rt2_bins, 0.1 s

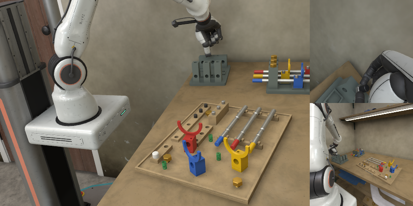R 446 516 67, 19 3 -98, -21 98 -1, 4, tips 25 47 154, 25 84 157, 9 61 96, -14 57 86, -30 56 77. Base. Camera 766 -903 541, -36 83 -42, 93 34 -13

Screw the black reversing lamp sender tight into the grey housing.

0 128 128 128 128 128 112 255 128 128 128 128 128 128 128 128 128 128 128 128 128 128 128 128 128 128
